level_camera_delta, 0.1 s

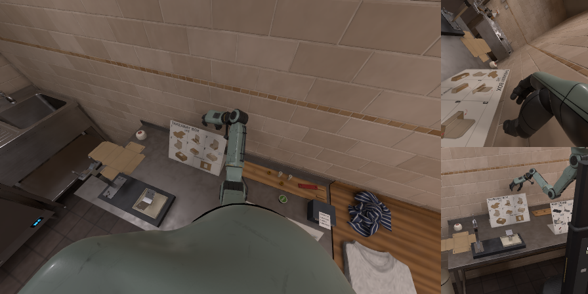R -52 649 656, -9 89 45, -90 -27 35, 51, tips 19 21 148, 31 91 150, 8 91 150, -13 48 80. Base. Head 24 53. Camera 964, 0 80 60, 100 0 0

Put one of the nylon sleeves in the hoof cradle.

R552510493499502497499t500500500i500500500m500500500r500500499 B500500500
